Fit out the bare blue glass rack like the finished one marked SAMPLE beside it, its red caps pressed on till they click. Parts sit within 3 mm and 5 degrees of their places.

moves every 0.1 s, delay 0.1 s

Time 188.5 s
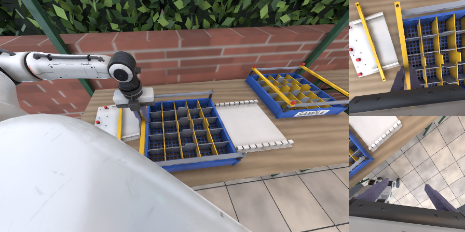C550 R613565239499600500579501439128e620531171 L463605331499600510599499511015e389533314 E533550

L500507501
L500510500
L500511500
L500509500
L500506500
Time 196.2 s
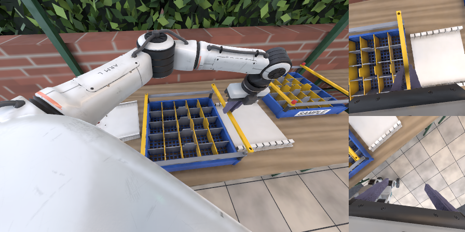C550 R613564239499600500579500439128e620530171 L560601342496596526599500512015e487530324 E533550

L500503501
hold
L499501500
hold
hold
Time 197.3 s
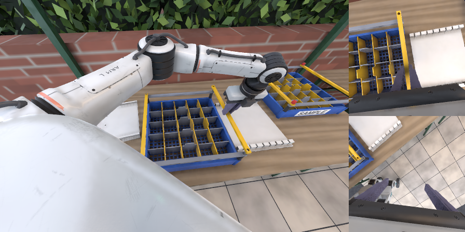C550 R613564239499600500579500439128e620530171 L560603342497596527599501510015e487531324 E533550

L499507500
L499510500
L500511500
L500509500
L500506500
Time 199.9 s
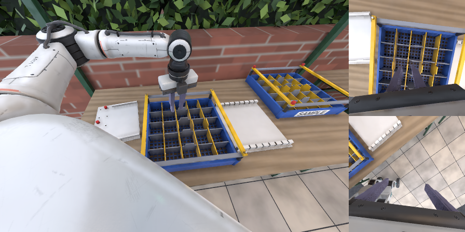C550 R613565239499600500579501439128e620530171 L497595341498600507592499538030e423529334 E533550

L433503494490485496500
L433503495490484495500
L434505497490484494500
L436507499491484493500
L437510502491484493500
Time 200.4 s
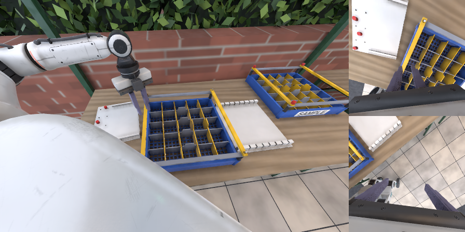C550 R613565239499600500579501439128e620530171 L460597338509599490578499563030e387533311 E533550

L437513505492484493500
Re500499500 L438516508494485493500e480505460
L438517510495487494500
L439518512496489494500
L440519513496490495500
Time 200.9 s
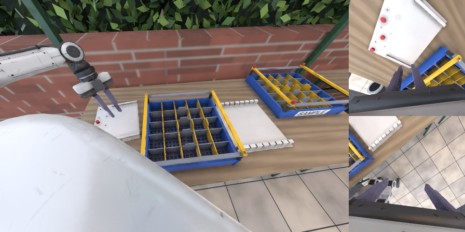C550 R613565239499600500579501439128e620530171 L426604342528594482556499583030e372535287 E533550

L440520515497491496500
L442522515497492496500
L452530512498493496500
L464537509499494497500
L479533506
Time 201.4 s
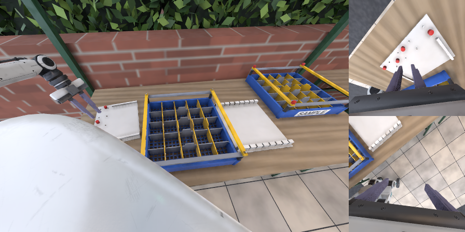C550 R613565239499600500579501439128e620530171 L395616349541589482541500591030e373535289 E533550

L492524503
L499513501
hold
L500500500
hold
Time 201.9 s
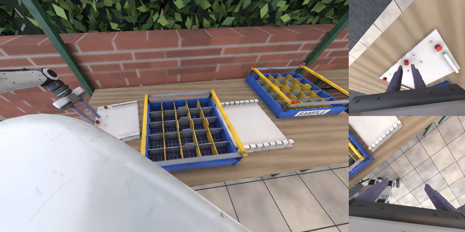C550 R613565239499600500579501439128e620530171 L389627350542589483539499592030e376536296 E533550

hold
hold
hold
L499504501499499500500
L499508501
L499510501
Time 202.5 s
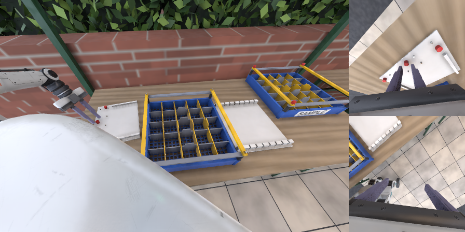C550 R613565239499600500579501439128e620530171 L389628351542589482538500592030e376536296 E533550

L499509501
L500505500
L500502499500500501500
L500500500
L500500500500500500470
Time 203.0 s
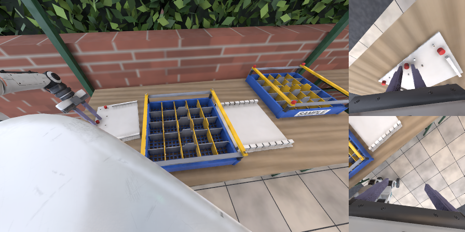C550 R613565239499600500579501439128e620530171 L389631351542589482538501592030e377536298 E533550

L500500500
hold
hold
hold
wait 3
L500490500
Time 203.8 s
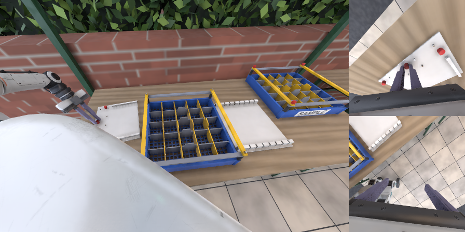C550 R613565239499600500579501439128e620530171 L388631351542589482538500592017e377536298 E533550

L501478500
L505463498500501500500e490500480
L511452495500504500500e489501478
L527454487500510499500e491500480
L545464479499515499500e494499486
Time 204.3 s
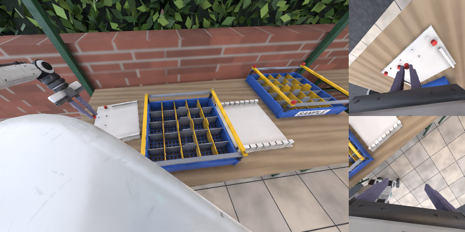C550 R613565239499600500579500439128e620530171 L391616350541590482540500591017e373536290 E533550

L555474475499519500500e497500492
L559481473499521499500
L561484472498521499500
L561485473498522499500
L561485474499524499500
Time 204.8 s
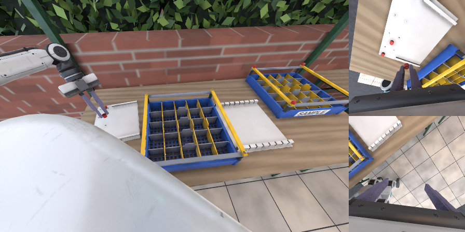C550 R613565239499600500579500439128e620530171 L419602337532590469569501572017e372535287 E533550

L562485475499526499500
L560487478499529499500
L557489480499531499500
L550491481499531499500
Re499500500 L541492479499531499500e539493541
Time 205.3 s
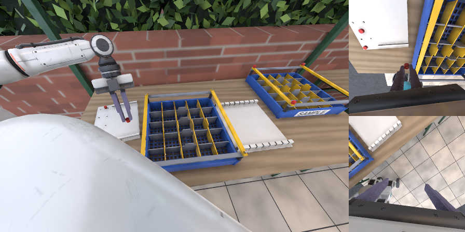C550 R613565239499600500579500439128e620530171 L452595324511589457596501528017e384534308 E533550

L531494471499532499500e536492532
L524495464500532499500e532493525
L515496452500531499500
L507497444499530500500
L502500444499528500500
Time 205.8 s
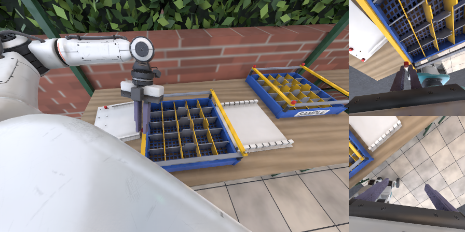C550 R613565239499600500579500439128e619530171 L468592306484589458594501467016e403531325 E533550

L501505450499525500500
L501511465499517499500
L500515480499509499500e515503506
L500514491499503500500
L500510497
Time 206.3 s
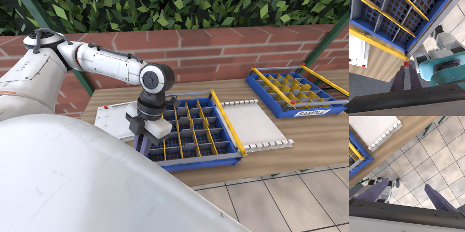C550 R613565239499600500579500439128e619530171 L468596283469589467574501433016e419531333 E533550

L501507500
L500504500
L500502500
hold
hold
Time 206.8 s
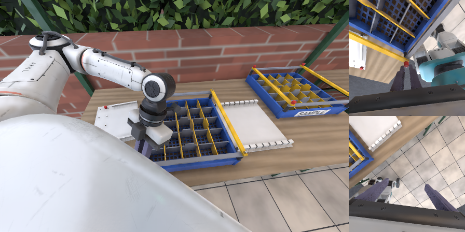C550 R613565239499600500579501439128e620530171 L468599283469589467574501433016e420532333 E533550

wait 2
L499499499497500502500
L499498499494500505500
L498497498491501508500
L498497498490501509500
L498497498491500508500
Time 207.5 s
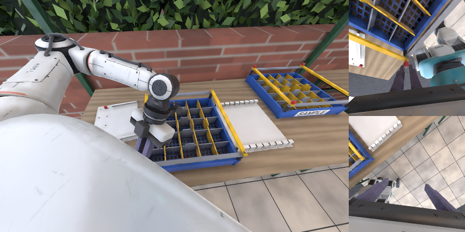C550 R613565239499600500579500439128e620530171 L468598282463583459574500432016e422534334 E533550

L498497498494500506500
L499499499496500504500
L499500499497500502500
L499501500498500501500
L500502500
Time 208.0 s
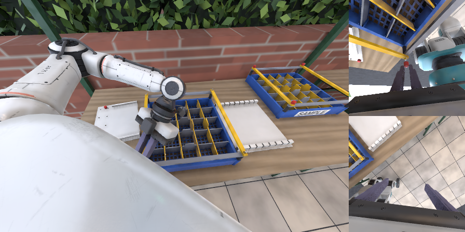C550 R613565239499600500579500439128e619530171 L467597281454574450574500432016e426536335 E533550

hold
hold
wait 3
L500501500
L500503501501500501500
L500505500
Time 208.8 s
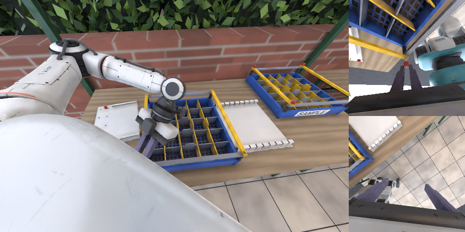C550 R613565239499600500579501439128e620530171 L467598281454573450574500432016e426537335 E533550

L500505500
L500505500
L500506500
L500507500
L499509500
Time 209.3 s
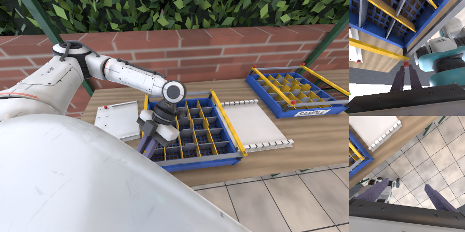C550 R613565239499600500579501439128e619530171 L467600281453573450574501432016e427538335 E533550

L499511500
L498508499
L498510499
L498513499e500501500
L500500501500500500500
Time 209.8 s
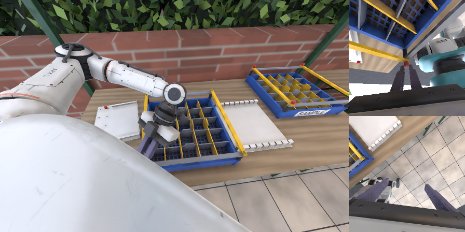C550 R613565239499600500579501439128e619530171 L467602282453573450573501432016e427539335 E533550

L498500499
L498500499501500499500
hold
hold
hold
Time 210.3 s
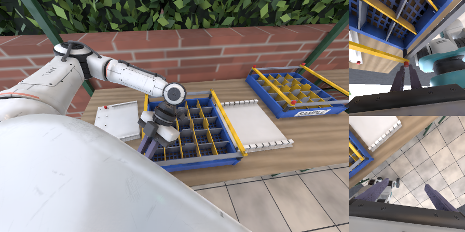C550 R613565239499600500579501439128e619530171 L467602282454573450574501432016e427538335 E533550

L498500499500500500512
L498500498
hold
hold
hold
L500493500
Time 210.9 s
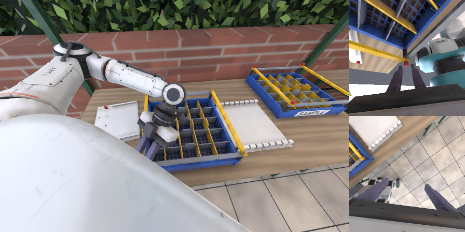C550 R613565239499600500579500439128e620530171 L467602281454573450574501432028e427538335 E533550

L499484501
L493476509503497499500
L484471522506493497500
L473480535509488495500
L465497546511484493500
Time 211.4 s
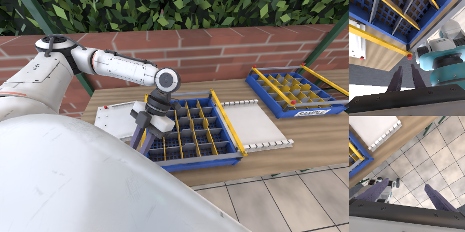C550 R613565239499600500579501439128e619530171 L463592286458577452577502436028e418533332 E533550

L459509550513483493500
L455513548515482493500
L451516541516481494500
L445520533517481495500
L441524523517481497500e459507423
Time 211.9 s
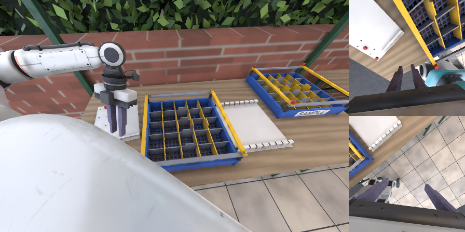C550 R613565239499600500579501439128e619530171 L441595310485592463594502467028e382534306 E533550

L439526512517482498500e468508418
L439528505517483499500e478507415
L439530501516483499500e489504417
L449535499513486500500e497505433
L462543499510490500500e502504458
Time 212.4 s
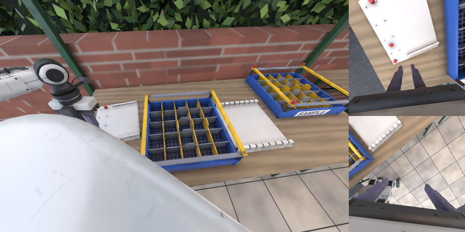C550 R613565239499600500579501439128e620530171 L408610317499600490600501502028e367537262 E533550

L478542500506494500500e502505480
L490531500503497501500e501504496
L498517500e500502501
L500507500
hold
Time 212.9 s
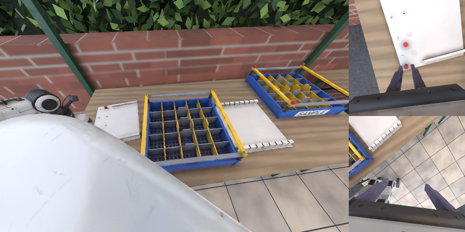C550 R613565239499600500579501439128e620530171 L397628317500600500599500513028e367539251 E533550

hold
hold
L499504499
L497508498499500500500
L498510499
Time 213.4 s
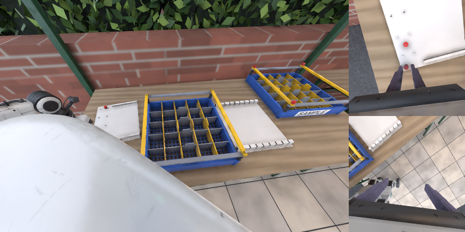C550 R613565239499600500579501439128e619530171 L397629316500600500599500513028e367539251 E533550

L500510500
L500506500
hold
hold
L500500500500500500472
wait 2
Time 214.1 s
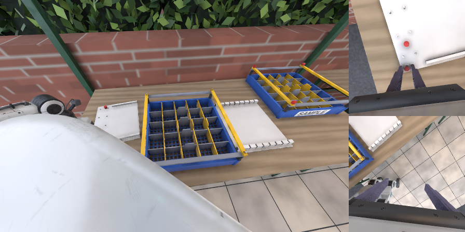C550 R613565239499600500579501439128e620530171 L396632316500600500599500513028e367539252 E533550

hold
hold
hold
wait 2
L500490500e501502496
L500478501
